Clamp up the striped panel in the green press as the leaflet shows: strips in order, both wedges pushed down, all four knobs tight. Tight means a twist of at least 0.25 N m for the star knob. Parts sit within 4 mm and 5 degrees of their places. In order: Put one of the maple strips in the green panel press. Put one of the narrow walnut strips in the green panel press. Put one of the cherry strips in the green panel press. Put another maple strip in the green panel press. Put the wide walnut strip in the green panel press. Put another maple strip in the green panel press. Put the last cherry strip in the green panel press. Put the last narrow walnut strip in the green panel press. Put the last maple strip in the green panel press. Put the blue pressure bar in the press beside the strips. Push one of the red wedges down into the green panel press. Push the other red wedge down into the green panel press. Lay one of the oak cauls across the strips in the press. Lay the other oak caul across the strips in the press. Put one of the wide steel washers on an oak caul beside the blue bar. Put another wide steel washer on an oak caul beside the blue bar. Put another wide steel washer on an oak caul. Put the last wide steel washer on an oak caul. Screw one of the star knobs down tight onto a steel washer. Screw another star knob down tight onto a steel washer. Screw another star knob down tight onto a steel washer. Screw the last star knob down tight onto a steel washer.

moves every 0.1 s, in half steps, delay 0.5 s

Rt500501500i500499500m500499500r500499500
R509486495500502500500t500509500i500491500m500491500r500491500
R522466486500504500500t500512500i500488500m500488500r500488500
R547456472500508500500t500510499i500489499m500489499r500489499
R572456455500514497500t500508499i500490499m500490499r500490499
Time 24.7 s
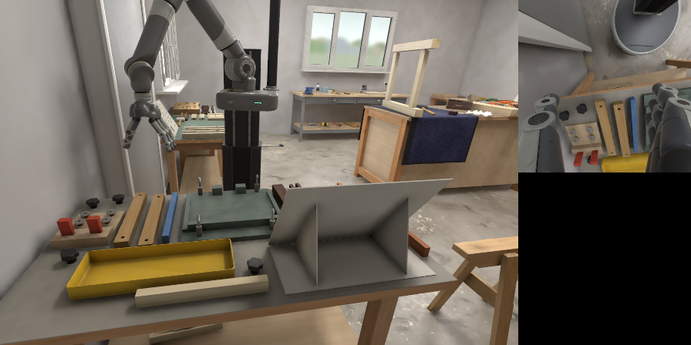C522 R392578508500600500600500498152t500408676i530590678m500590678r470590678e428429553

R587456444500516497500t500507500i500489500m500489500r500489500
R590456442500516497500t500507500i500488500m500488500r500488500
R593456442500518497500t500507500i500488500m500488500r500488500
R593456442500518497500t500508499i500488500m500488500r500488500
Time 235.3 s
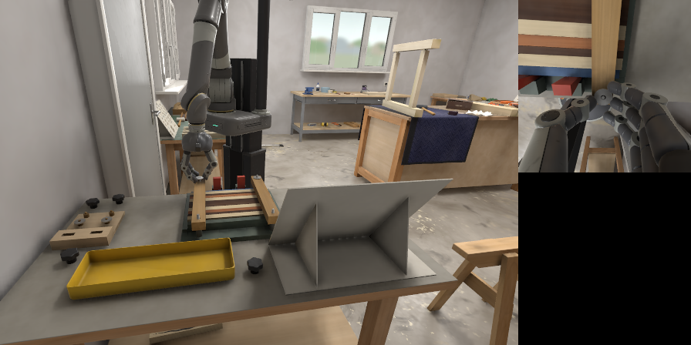C522 R444602490498600499402498481022t500474676i530513678m500519678r470509677e458443530

Rt500496500i500505501m500505500r500505500
Rt500493500i500515501m500506500r500515501
Rt500497500i500517502m500504500r500514501
Rt500501499i500517501
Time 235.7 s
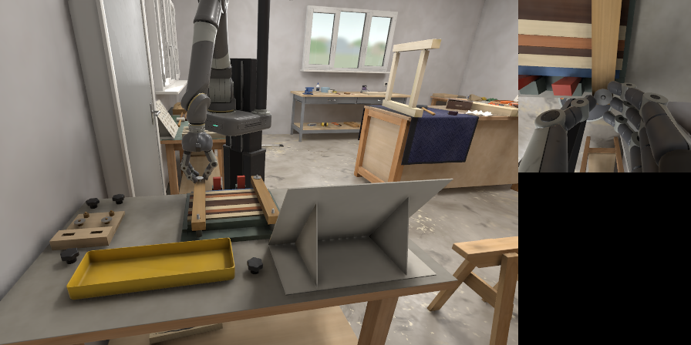C522 R444602490498600499402498481024t500473676i530514677m500520678r470510677e458443530

Rt500503499i500505500
Ri500498500r500502500
Rt500502500
Ri500497500
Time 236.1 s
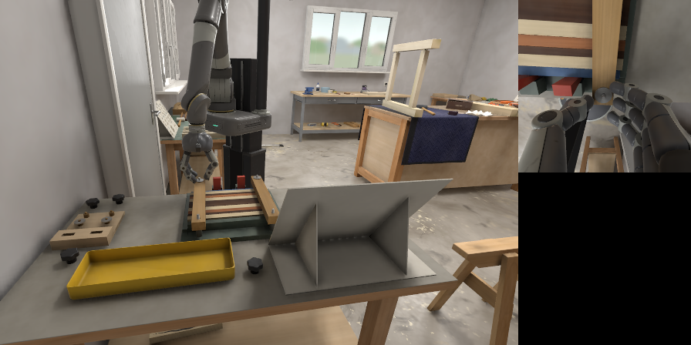C522 R444603490498600499402498481036t500467676i530525678m500526678r470522678e458444530

hold
hold
R500476500m500501500r500501500
R497456497
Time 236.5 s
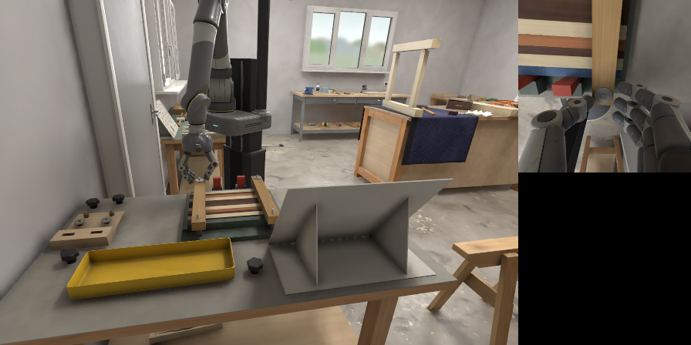C522 R444603490498600500402498481033t500470676i530528678m500527678r470527678e458444529

R484460488
R465478472
R439492450
R419498436
R409500431
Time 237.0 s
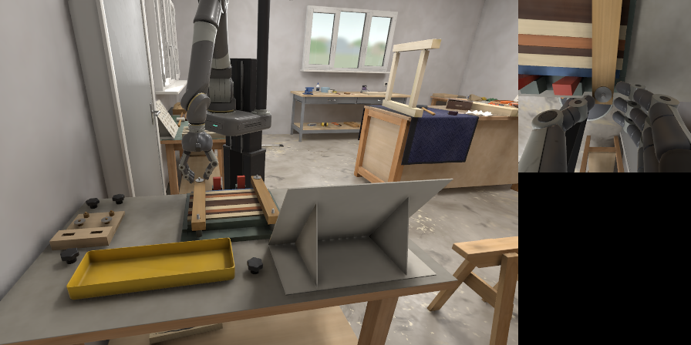C522 R444599489498600500402498481033t500471676i530527678m500527678r470527678e458441534

R406500428
R408500427
R408500427
R406500428
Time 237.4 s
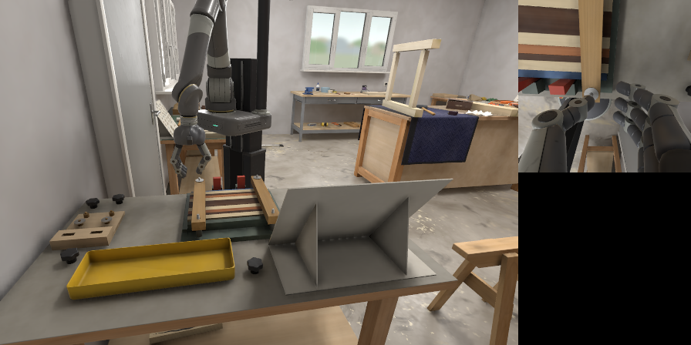C522 R432595479498600500402498481034t500471676i530527678m500528678r470528678e453443530

R405500426
R406500428
R409502428499502501500
R413514433
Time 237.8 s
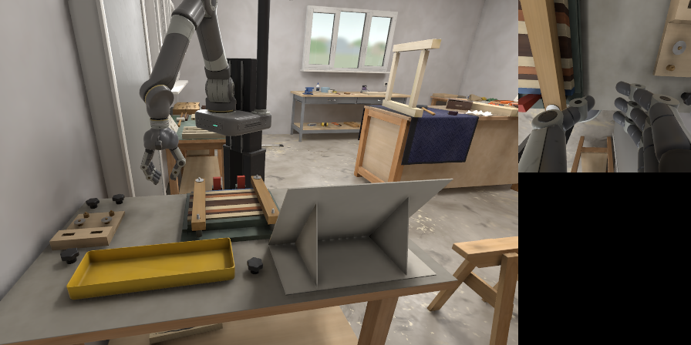C522 R414595465499600500402499481034t500471676i530527678m500528678r470528678e444451519

R423528440
R453542462
R481546485
R496532496
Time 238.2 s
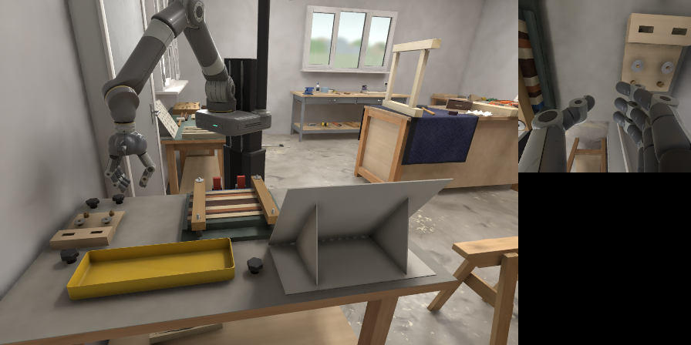C522 R390595446499600501402499481034t500471676i530527678m500528678r470528678e434463509

R499518499
R500508500
hold
R501500499
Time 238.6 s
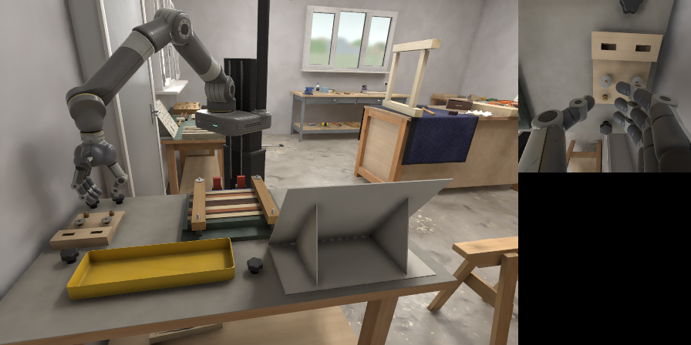C522 R379602438499600501402499482034t500471676i530527678m500528678r470528678e426475501

hold
hold
hold
R501520501
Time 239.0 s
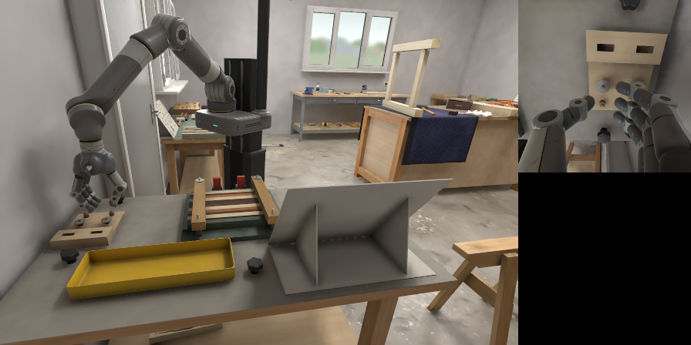C522 R378606437498600500402498482034t500471676i530527678m500528678r470528678e426476501

R501542501501498499500
R500548500
R497542500
R500534503
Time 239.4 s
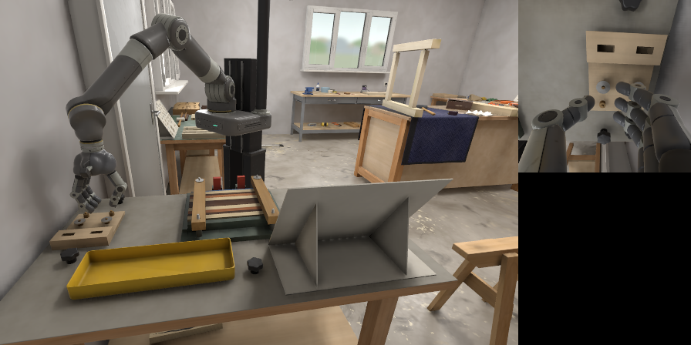C522 R378606437498600500402498482034t500471676i530527678m500528678r470528678e426476501

R501524501
R500514500
hold
hold
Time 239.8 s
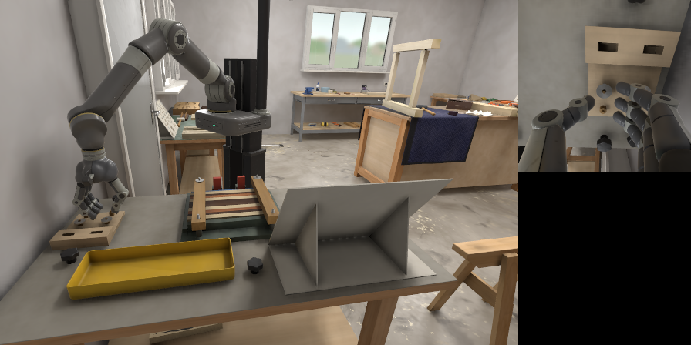C522 R378615437499600501402499481034t500471676i530527678m500528678r470528678e424482498

Rt500499500
hold
Rt500505500i500495500m500494500r500494500
Rt500505500
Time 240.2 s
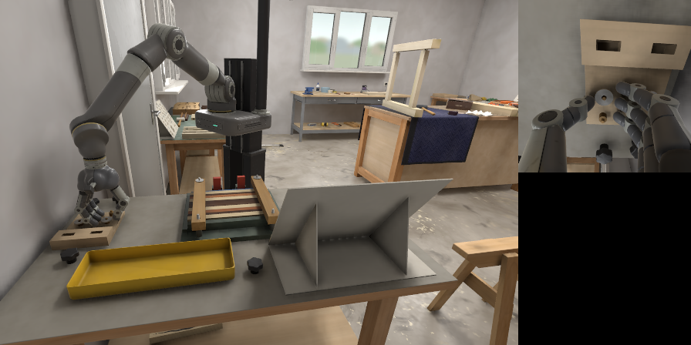C522 R378619437499600501402499481034t500471676i530527678m500528678r470528678e423484497

Rt500505500i500495500m500494500r500494500
Rt500505500i500495500m500494500r500494500
Rt500505500i500495500m500494500r500494500
Rt500499500i500495500m500499500r500494500
Ri500495500m500500499r500494500
Ri500495500r500494500
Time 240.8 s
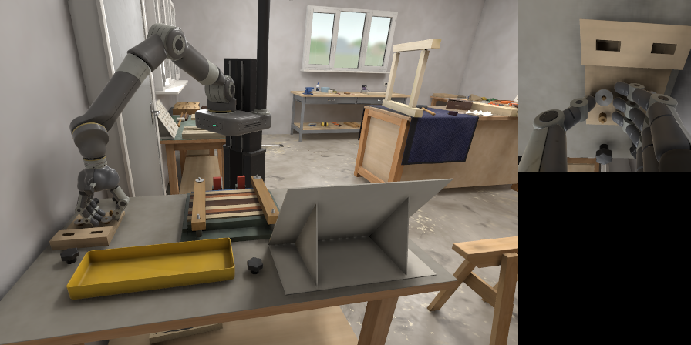C522 R378619437499600501402499481026t500474676i530523678m500523678r470523678e423484497

Ri500495500r500494500
Ri500495500r500494500
Rt500503499i500500499m500499499r500499499
Rt500506498i500500499m500498499r500498498
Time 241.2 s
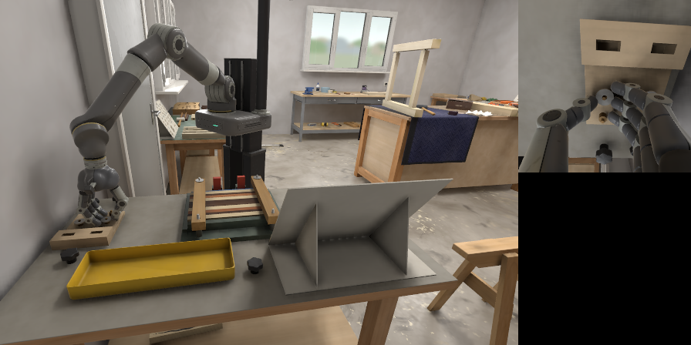C522 R378619437499600501402499481023t500475676i530518678m500521679r470516678e423484497

hold
Rt500504499i500498499m500498500
Rm500497500
hold
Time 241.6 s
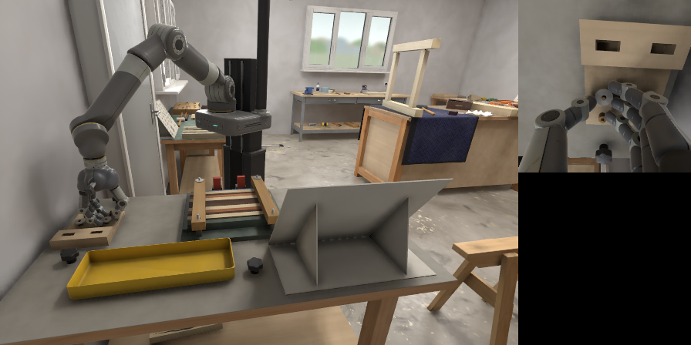C522 R378619437498600501402499481024t500474676i530513678m500521678r470511679e423484497

Rm500497499
R500496500
R500486500
R501470501
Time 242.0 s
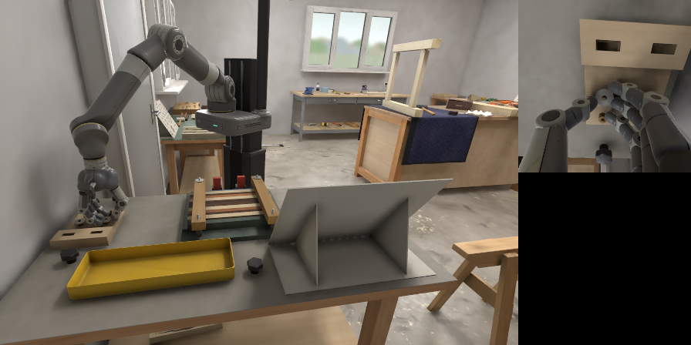C522 R378619437499600501402499481022t500476675i530514678m500521678r470512678e423484497

R501454501t500502500
R508440500
R524430497i500499500
R553440496
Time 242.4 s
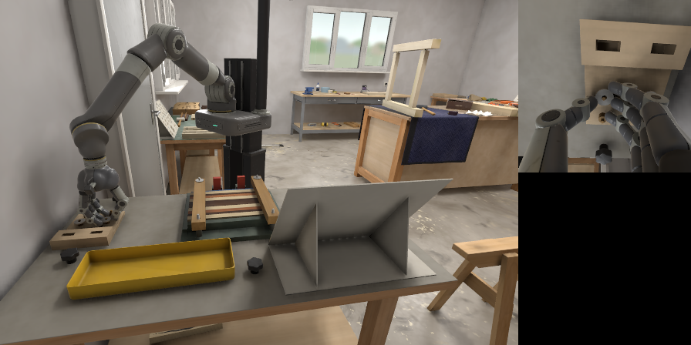C522 R378618437499600501402499481022t500476676i530514678m500521678r470512678e423483497

R582466496t500503499i500498500
R601486496t500504499
R608492495t500503499
R611492495
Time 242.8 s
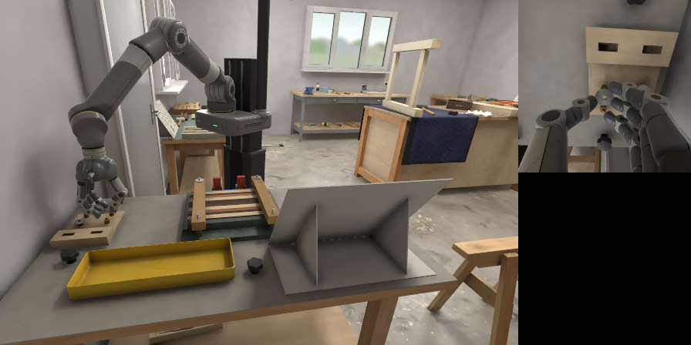C522 R380607437498600500402499481022t500475676i530514678m500520678r470510677e427475501

R612490497
R612490497
R611492495
R612490494
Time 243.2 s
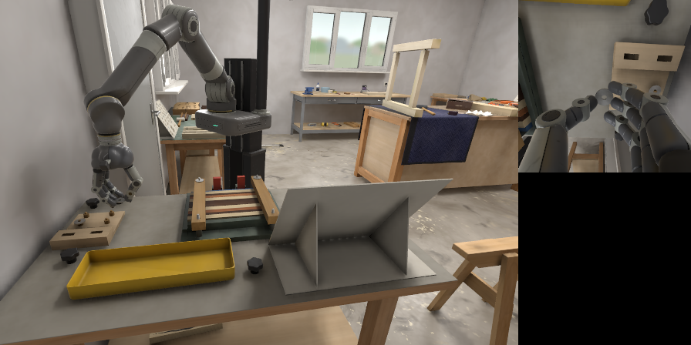C522 R402600436498600500402498481022t500475676i530514678m500521678r470510677e439467503

R612492497
R611492495
R611490495
R611490495
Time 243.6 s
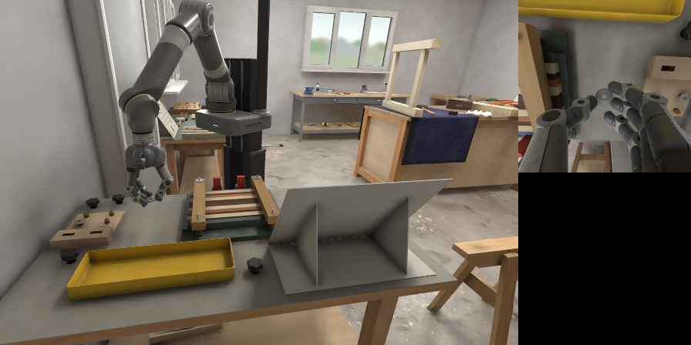C522 R427598435498600500402498481022t500475676i530514678m500521678r470510677e453463505

R612490497
R611492495
R611492495
R611490495
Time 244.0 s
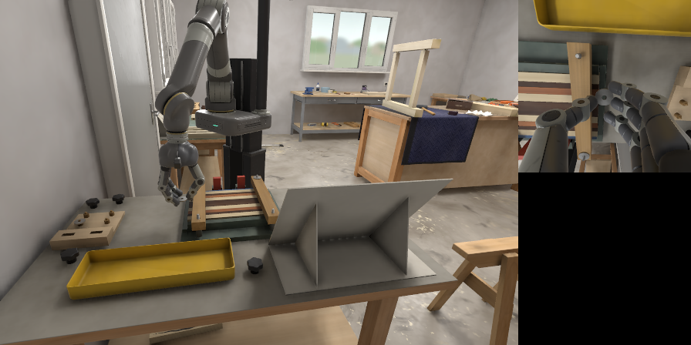C522 R452596434498600500402498481022t500475676i530514678m500521678r470510677e465461508

R611490495499498499500
R609492496
R611492495
R598492496
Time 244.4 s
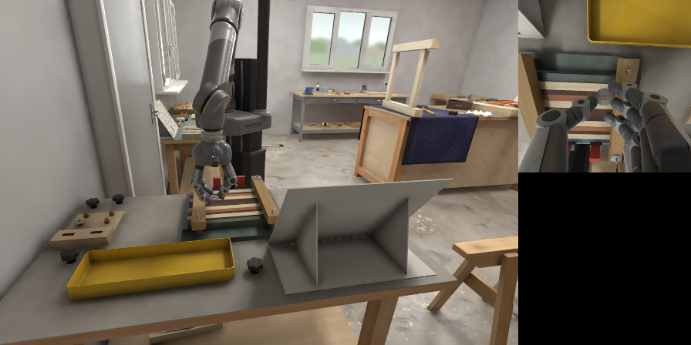C522 R474594434498600501402498481022t500475676i530514678m500521678r470510677e477462510

R571494498
R543496500
R523496498
R513498499
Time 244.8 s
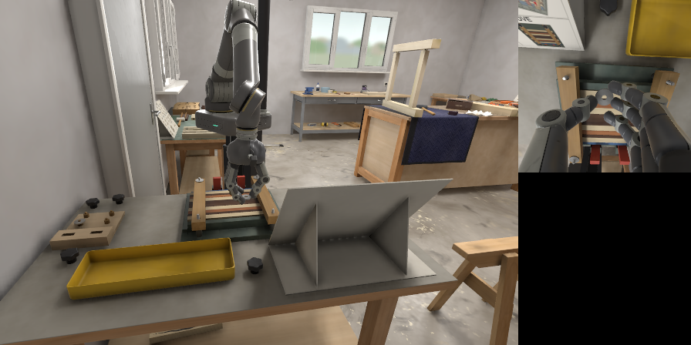C522 R503592433499600500402499480022t500475676i530514678m500521678r470510677e488465511

hold
hold
hold
hold
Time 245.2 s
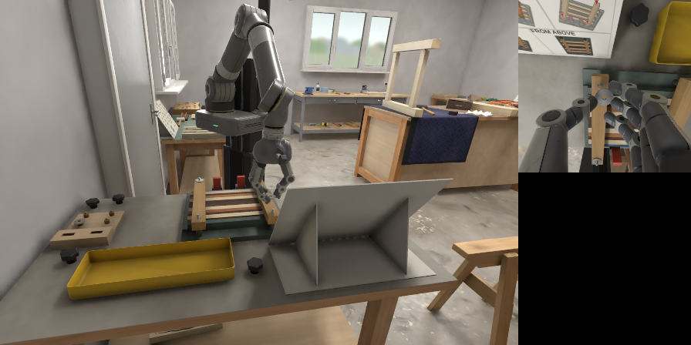C522 R514591432499600500402499480022t500475676i530514678m500521678r470510677e493467512

hold
hold
hold
hold
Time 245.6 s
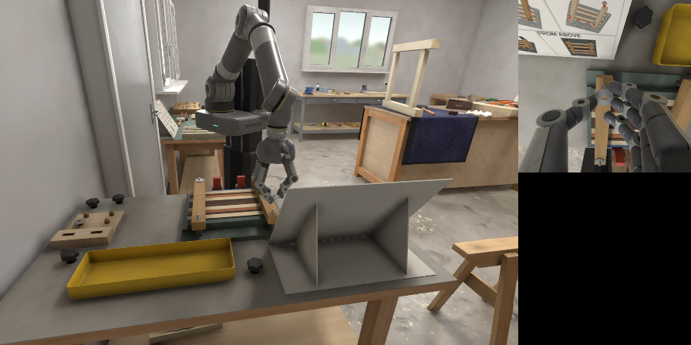C522 R515591432499600500402499480022t500475676i530514678m500521678r470510677e493467512

hold
R500526500
R500548500500502500500
R500550500
R499536501e515518492
R498522504e513514497
R501514501e504508496
R500508500e500504497
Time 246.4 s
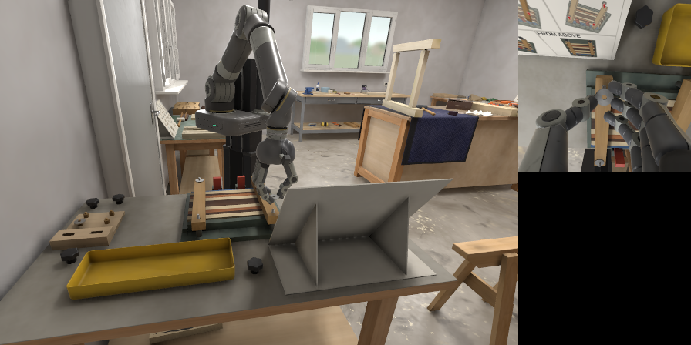C522 R515595432499600500402499480022t500475676i530514678m500521678r470510677e494470510

Re500502497
hold
Rm500497499
hold
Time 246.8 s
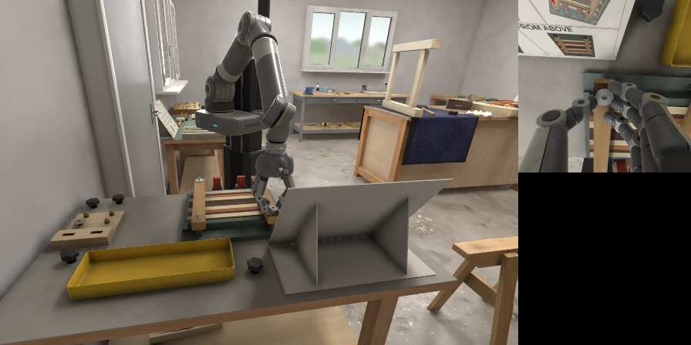C522 R515602432499600500402499481022t500475676i530514678m500521678r470510677e496473509

Rt500501500i500499500m500499500
Rt500499500i500501500m500501500r500501500
Rt500498500i500503500m500502500r500503500
Rt500497500i500504500m500504500r500504500
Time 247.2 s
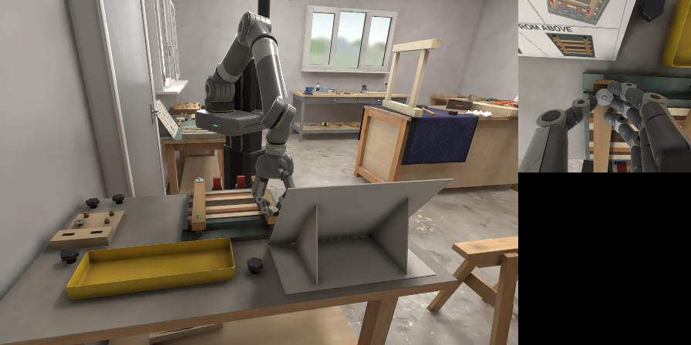C522 R515602432499600500402499481022t500475676i530513678m500520678r470510677e496473509

Rt500496500i500505501m500505500r500505500
Rt500495500i500515501m500505500r500514501
Rt500498500i500517501m500503500r500518501
Rt500500499i500516501r500518501
Ri500506501r500511501
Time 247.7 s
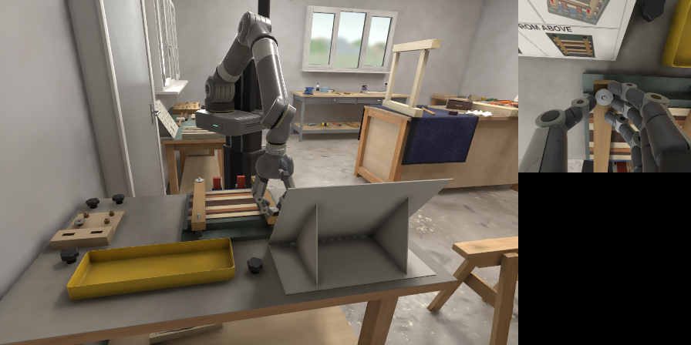C522 R515602432499600500402499481026t500473676i530514677m500523678r470512677e496473509

Rt500501500i500498500r500501500
Ri500496500r500496500
Rr500495500
Ri500498500
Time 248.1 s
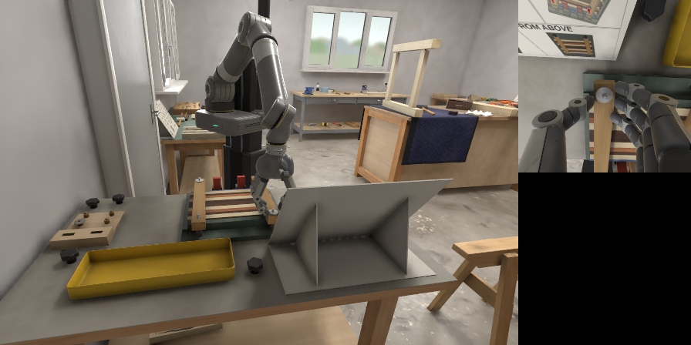C522 R515603432499600500402499481034t500470676i530530678m500527678r470529678e496473508

hold
R500496500
R500478500t500499500
R496460501
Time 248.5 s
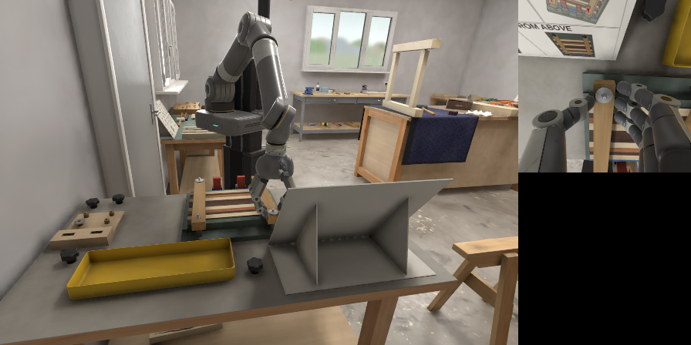C522 R515603432499600500402499481033t500471676i530528678m500527678r470528678e496473508

R482462500
R463476501
R431492500501500501500r500501500
R404498500
